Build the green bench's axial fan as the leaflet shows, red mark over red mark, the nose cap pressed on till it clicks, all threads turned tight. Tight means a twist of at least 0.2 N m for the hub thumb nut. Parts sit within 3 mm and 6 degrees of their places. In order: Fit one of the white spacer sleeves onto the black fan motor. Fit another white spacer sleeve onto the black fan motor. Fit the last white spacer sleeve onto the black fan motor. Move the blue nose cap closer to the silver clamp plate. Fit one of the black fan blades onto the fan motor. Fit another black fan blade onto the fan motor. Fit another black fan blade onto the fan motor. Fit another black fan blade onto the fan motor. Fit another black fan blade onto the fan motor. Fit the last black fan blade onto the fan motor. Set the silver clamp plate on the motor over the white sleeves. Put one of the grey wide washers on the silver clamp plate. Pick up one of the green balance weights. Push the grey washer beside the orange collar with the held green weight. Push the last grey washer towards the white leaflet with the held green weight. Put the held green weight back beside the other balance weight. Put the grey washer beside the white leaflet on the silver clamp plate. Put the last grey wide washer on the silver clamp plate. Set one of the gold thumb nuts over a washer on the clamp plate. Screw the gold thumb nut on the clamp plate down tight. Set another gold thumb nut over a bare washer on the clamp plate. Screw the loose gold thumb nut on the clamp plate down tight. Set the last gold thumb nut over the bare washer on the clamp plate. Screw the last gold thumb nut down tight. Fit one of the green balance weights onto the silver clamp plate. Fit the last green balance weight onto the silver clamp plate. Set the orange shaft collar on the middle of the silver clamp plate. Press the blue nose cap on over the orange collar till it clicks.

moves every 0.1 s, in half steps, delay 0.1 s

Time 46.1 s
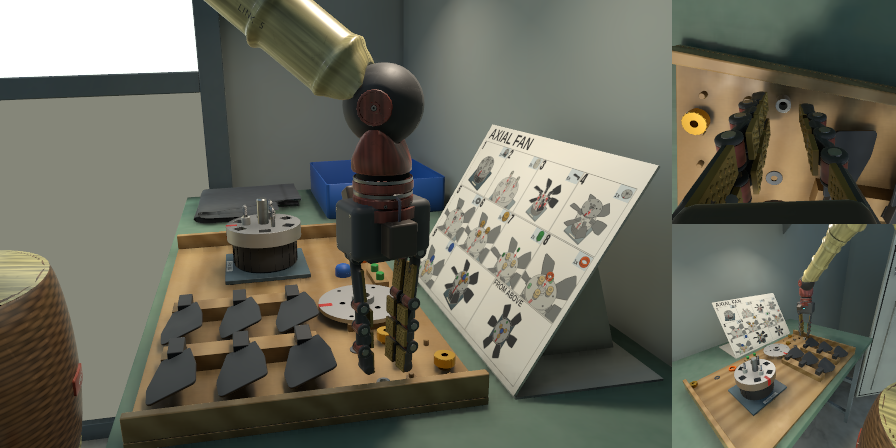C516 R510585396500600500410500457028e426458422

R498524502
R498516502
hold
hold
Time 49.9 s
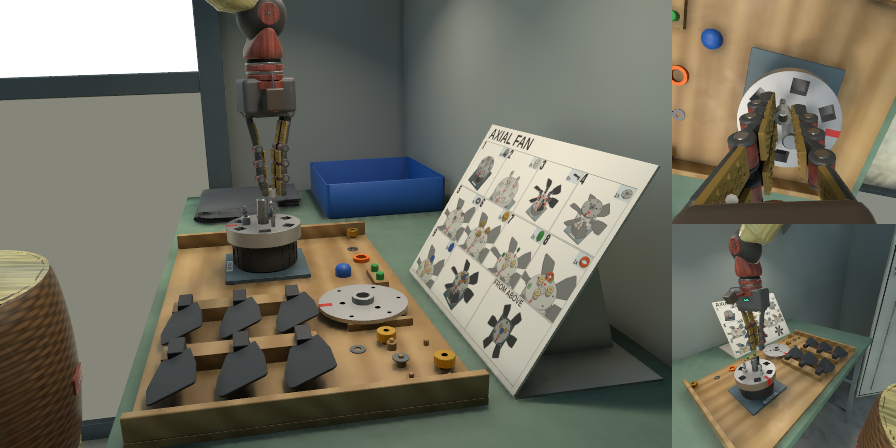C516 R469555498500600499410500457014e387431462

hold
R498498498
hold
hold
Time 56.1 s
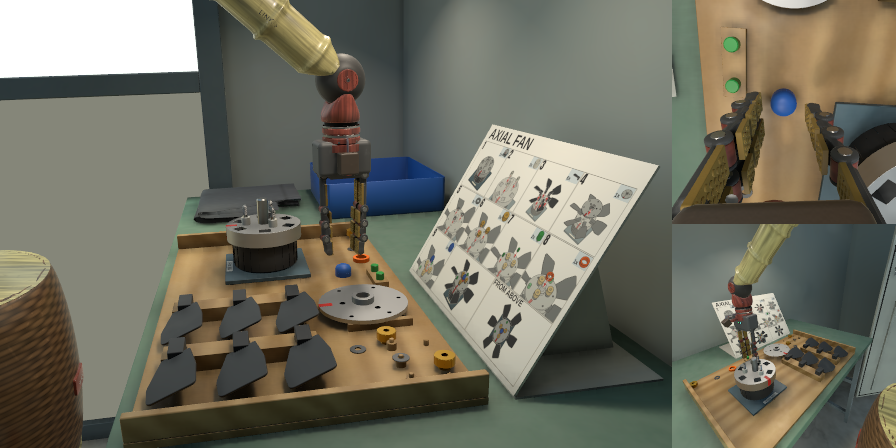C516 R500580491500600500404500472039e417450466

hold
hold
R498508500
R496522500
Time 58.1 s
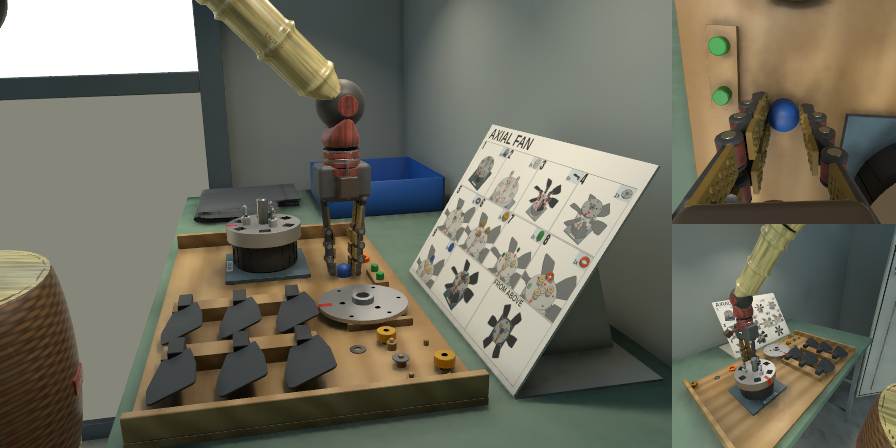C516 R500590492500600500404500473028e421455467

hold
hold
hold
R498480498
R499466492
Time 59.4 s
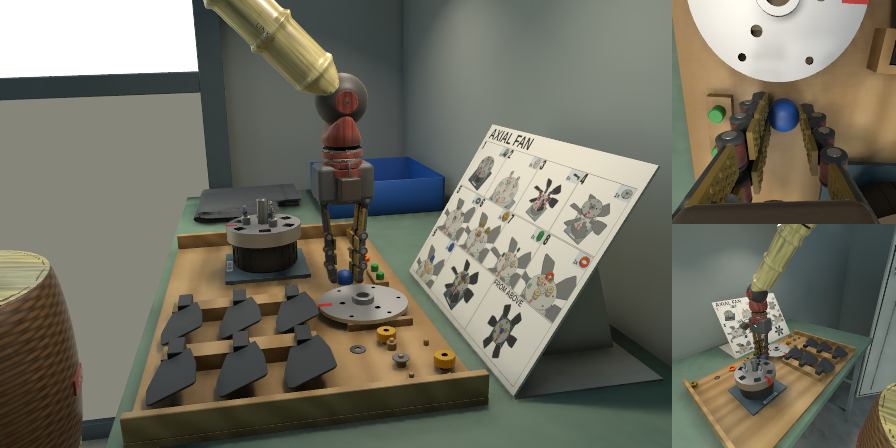C516 R500589476500600500404500473027e420453459

hold
hold
hold
R500500500
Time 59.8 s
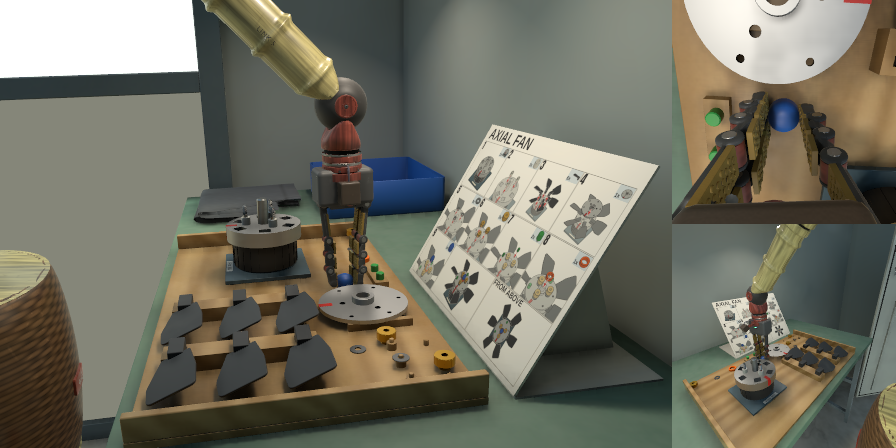C516 R500589476500600500404500473027e420452459

R500504500
R498506498
R498504498
hold
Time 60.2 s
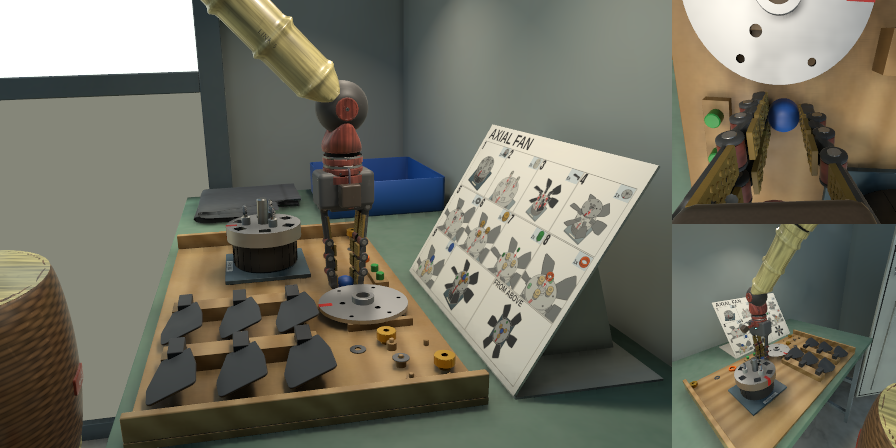C516 R500590476500600500404500473027e421453460

R498496498
hold
hold
hold
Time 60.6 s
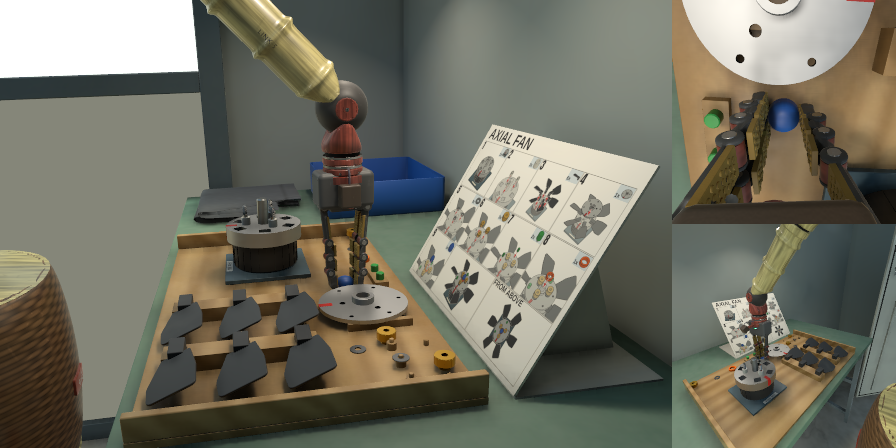C516 R500590476500600500404500473027e421453460

hold
hold
R498498498500500500510
hold
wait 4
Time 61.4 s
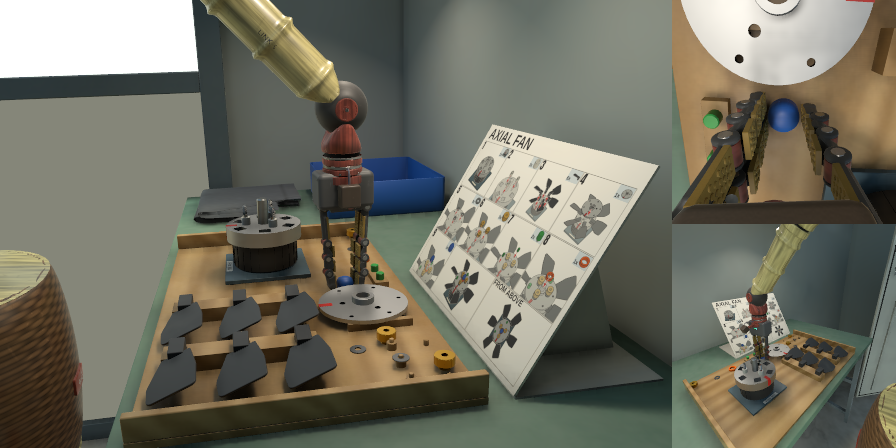C516 R500590476500600500404500473035e421453460

hold
hold
R500476498
R498454498500496500494
R496438494500482500500
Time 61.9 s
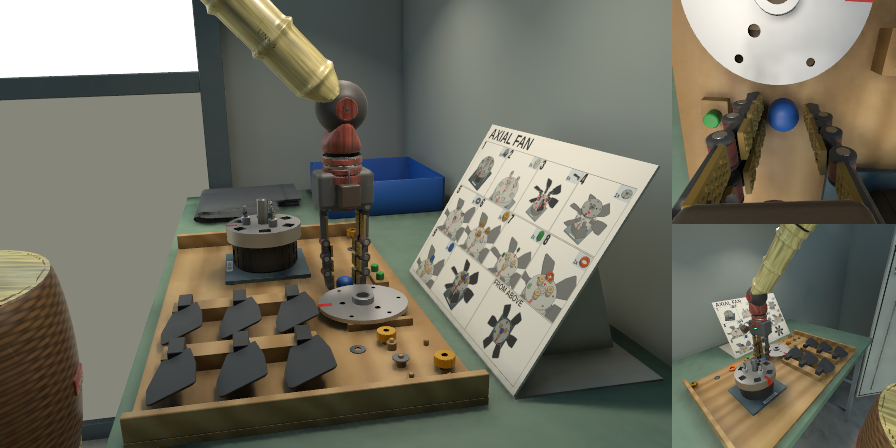C516 R500589476500600500404500473037e420452459

R489436491500464500500
R485450483498440498500
R480470475498418498500
R476486474498408500500
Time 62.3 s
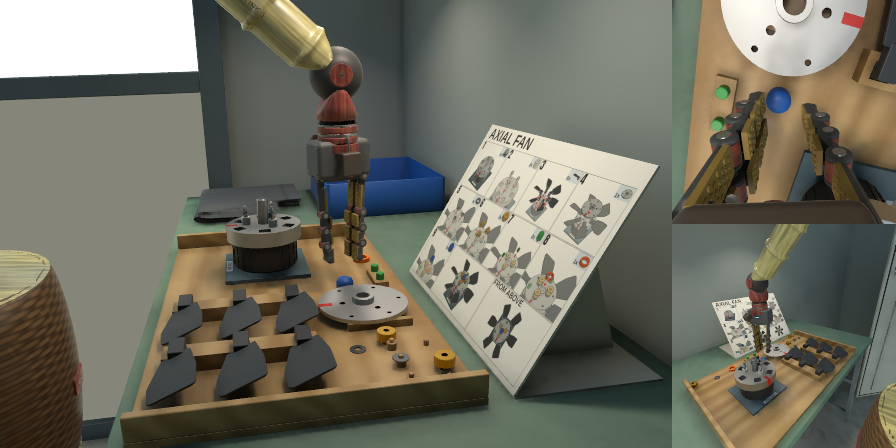C516 R498577474501600499414501448031e414446458

R480488473498408500500
R478490475500408498500
R478488477500406498500
R478490475500406498500
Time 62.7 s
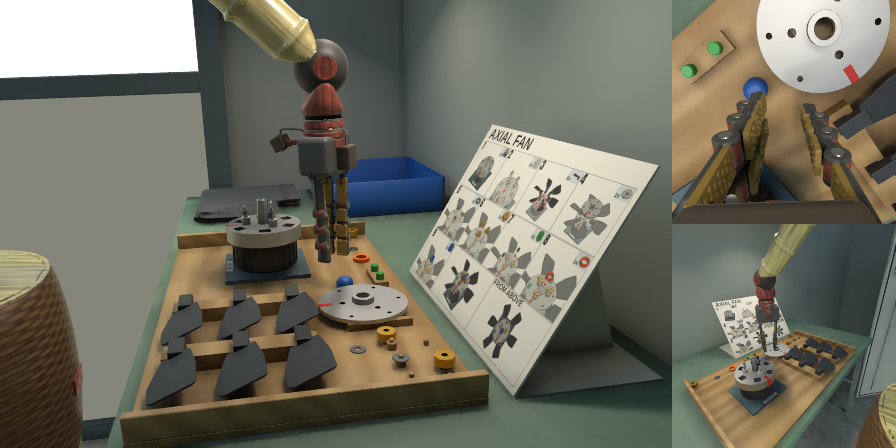C516 R493574468503600500475501403031e407441454

R480490477500408498500
R478492477500408498500
R478490477500406498500
R478490477502406498500
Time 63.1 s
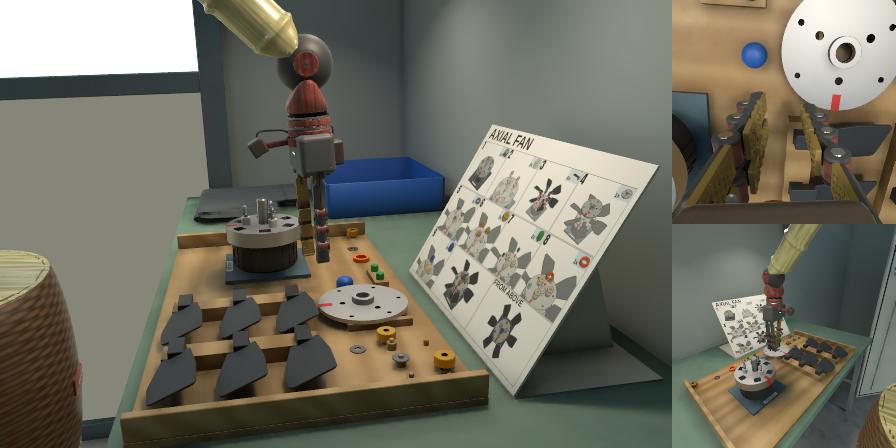C516 R490573464505600502535500406031e404439452

R478488477502406500500
R478490475502406500500
R478490475502408498500
R474494474504408500500
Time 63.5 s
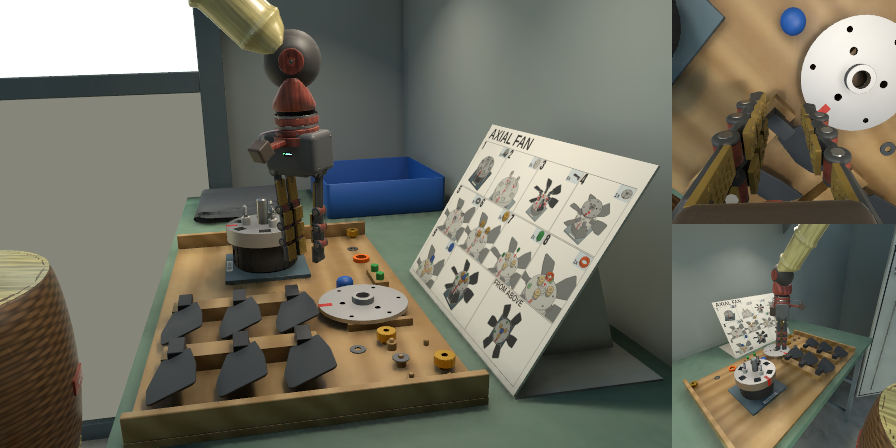C516 R485571459503600506588500452031e400437449

R472500472502412500500
R481514479502436500500
R489524491500464500500
R496518498500484500500
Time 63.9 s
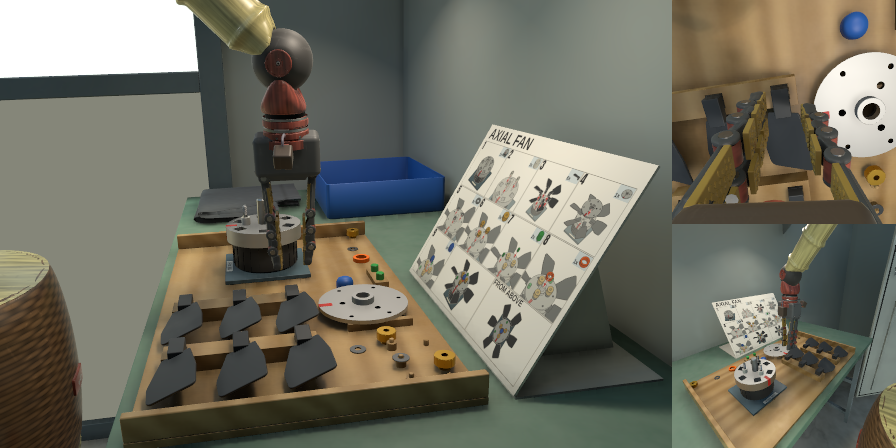C516 R480572454500600508599499510031e399437446

R498504500500496500500
hold
R498496498
R500498498500500500497
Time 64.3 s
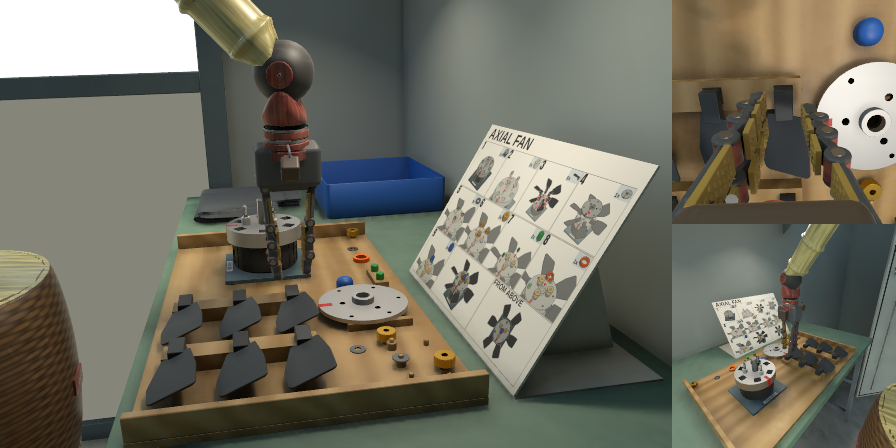C516 R480575454499600508599500517031e401438446

R500508498500500500497
R498520498500500500497
R498528500500500500497
R498530500
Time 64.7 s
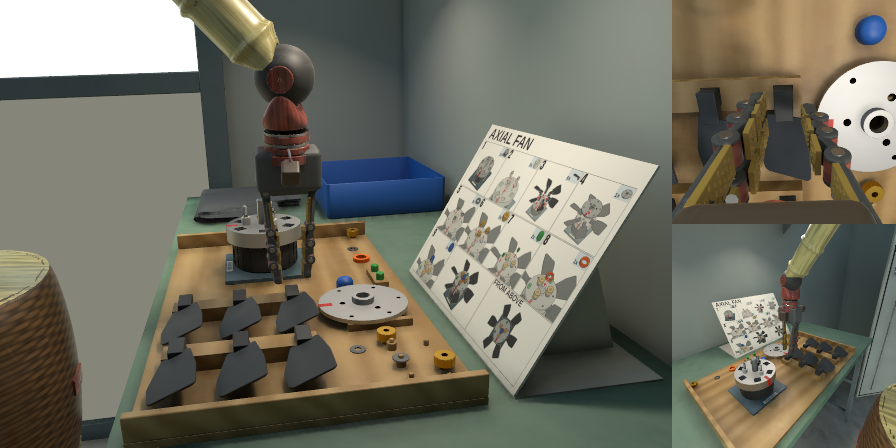C516 R480578454499600508599500517029e403440446

R498526500
R498518498
R498508498
hold
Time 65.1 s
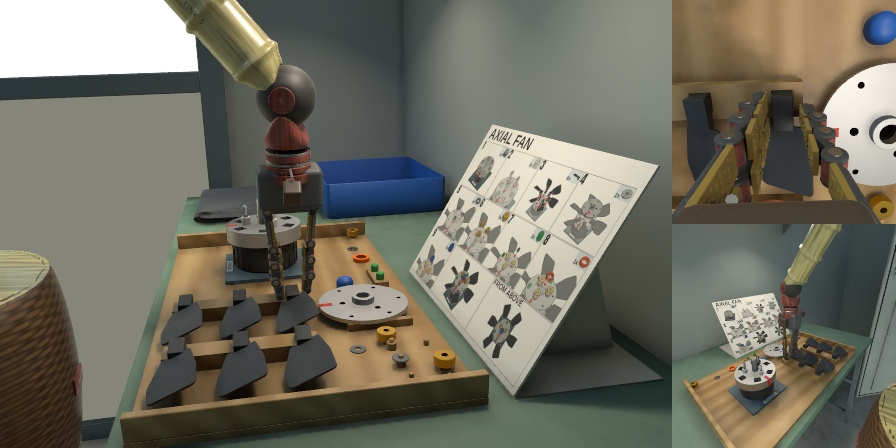C516 R480584454498600508599500517028e406442446

hold
R498496500500502500485
hold
hold
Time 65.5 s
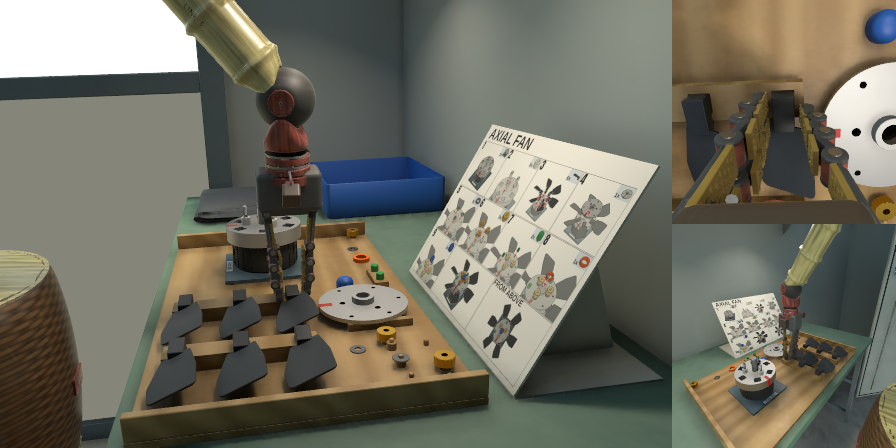C516 R480584454499600508599500516028e406442446

hold
hold
hold
hold
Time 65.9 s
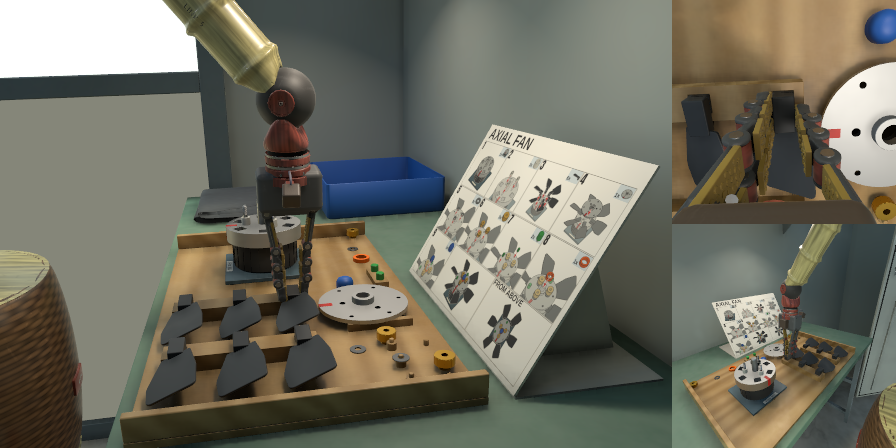C516 R480584454499600508599500516020e406442446

hold
R498496500500500500492
hold
hold
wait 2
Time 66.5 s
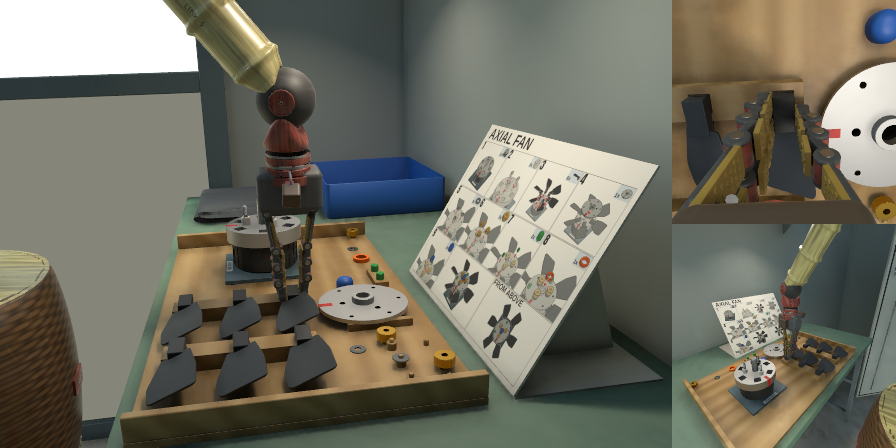C516 R480584454498600508599500516019e406442446

hold
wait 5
R498486502
R498476502
R496468500
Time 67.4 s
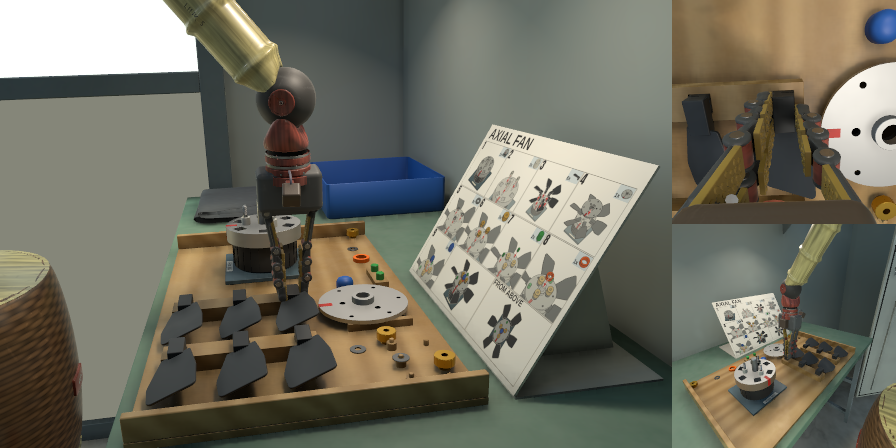C516 R480583454498600508599500516019e405441446

R496464502502502500500
R498448506502512500500
R499434512500530500500
R496436530498558500500
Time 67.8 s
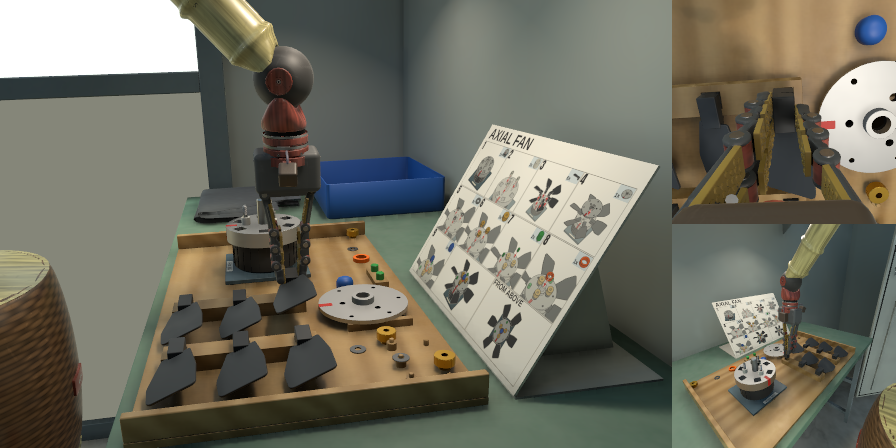C516 R480576455499600508599500512019e400438446

R495448546498582500500
R494460553498592500500
R496464552498594500500
R495466548498596502500
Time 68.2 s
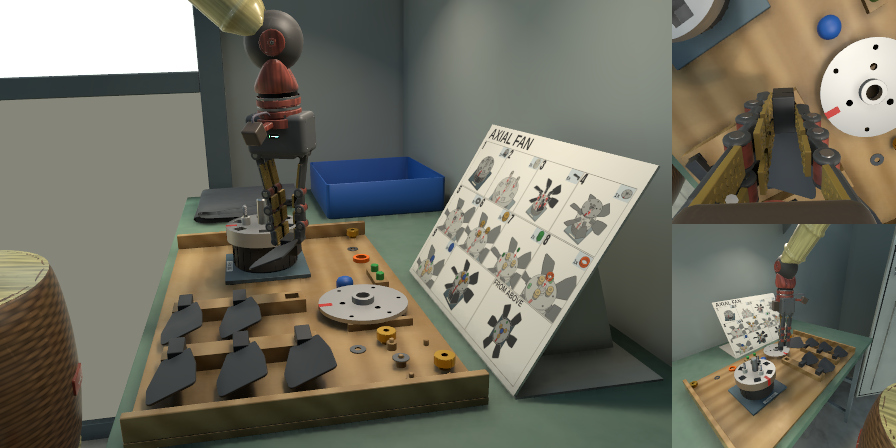C516 R479564463503600506591499459019e392433450

R495466544500596502500
R495468540500596502500
R497468540500596500500
R497468540500596500500
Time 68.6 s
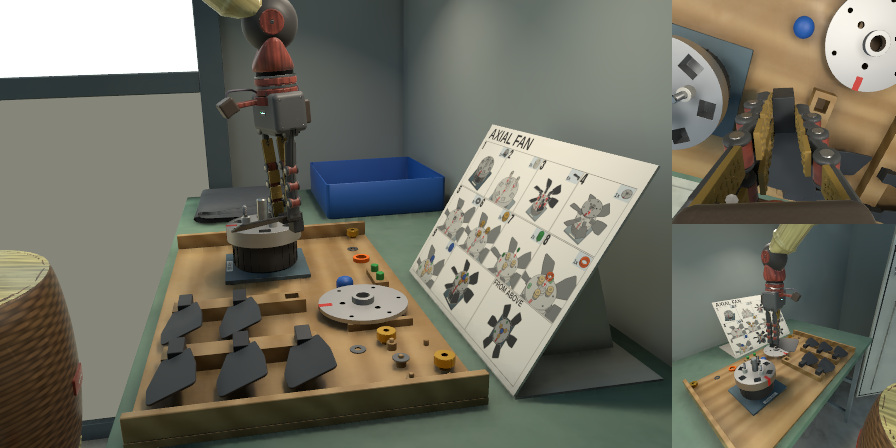C516 R478558474505600502542500409019e388431453

R495470540500596502500
R495472540502596502500
R495474542502596502500
R495478542502596502500
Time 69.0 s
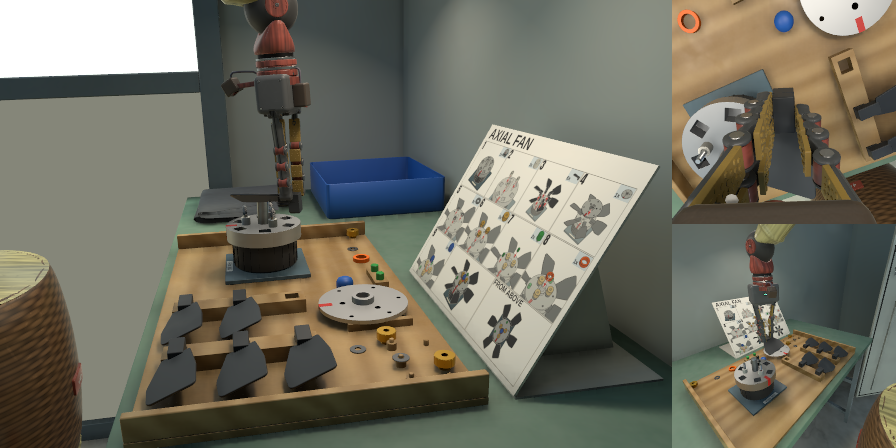C516 R478552483505600498472500404019e387430457

R495482544502596502500
R495486546502594500500
R493490549502594500500
R494494551502596500500
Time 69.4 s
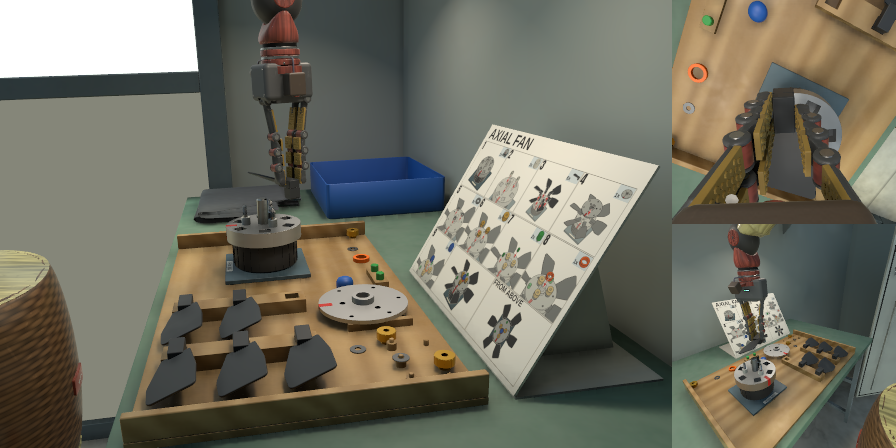C516 R477548495502600497411500454019e389431462

R494498551502596500500
R494504553504596500500
R494510555504596500500
R493526547502596498500
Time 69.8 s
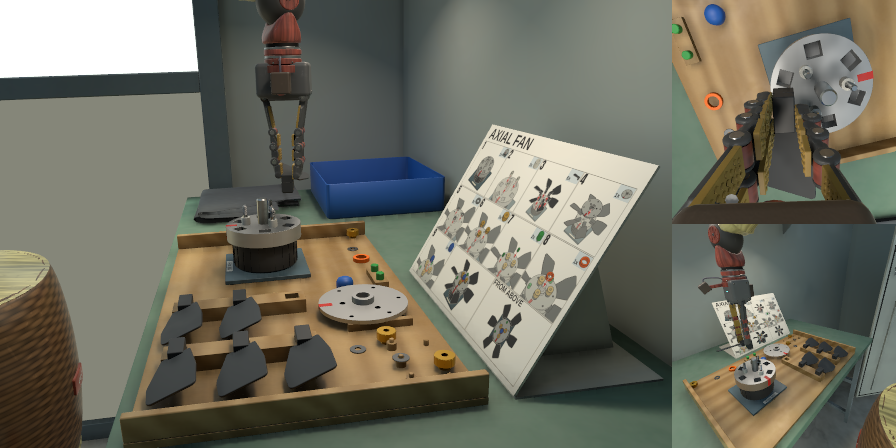C516 R476549505500600498401500515019e391433465

R495538536502590498500
R497544520502570498500
R498538504502544498500
R498522496502522500500
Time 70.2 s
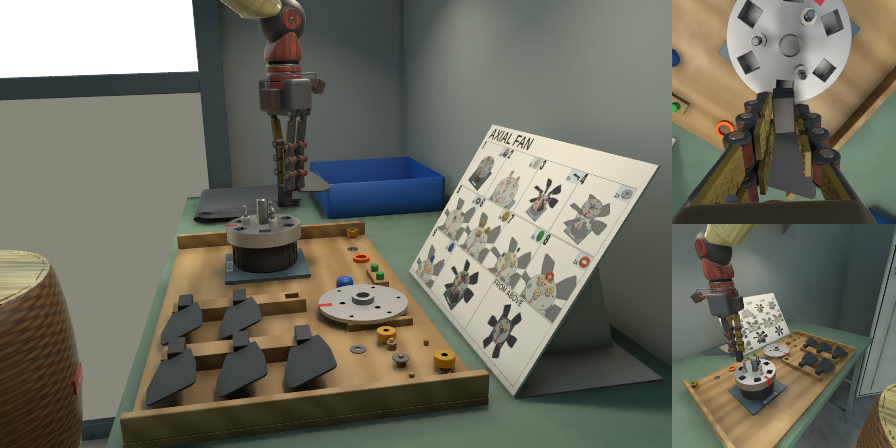C516 R475557514499600499429500571019e395436470

hold
hold
hold
R498498498
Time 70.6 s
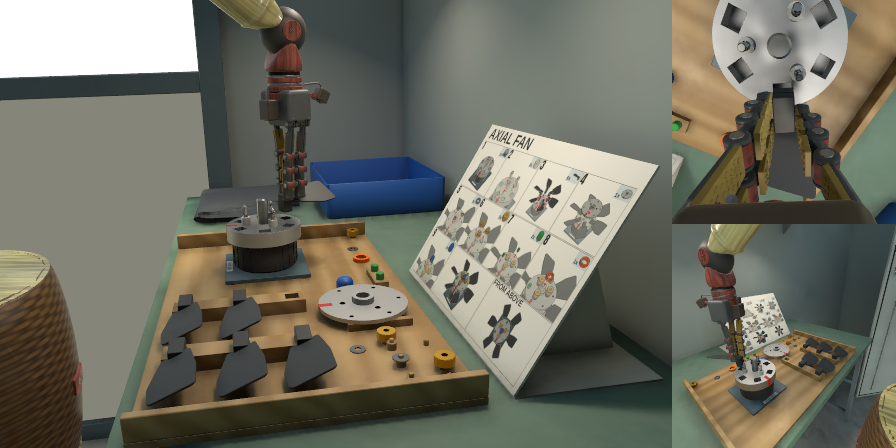C516 R475560514499600500437500577019e396437470

R498502498
R498506498
R498508496
R498508496
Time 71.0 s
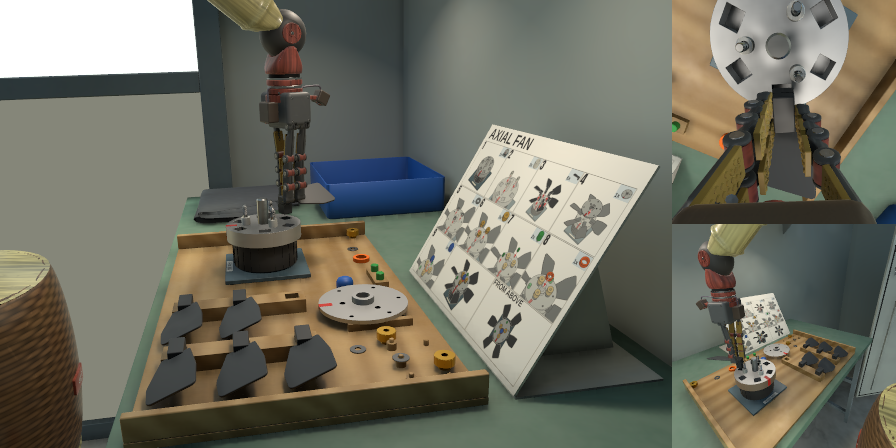C516 R475562514499600500437500577019e397437471

R498508498
R500506498
R500508498
R498508498
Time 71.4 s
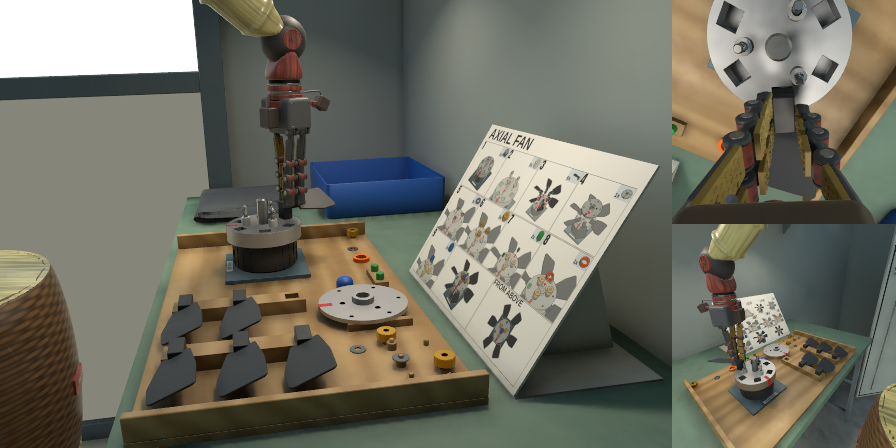C516 R475563514499600500437500577019e397438471

R498496498
hold
hold
hold
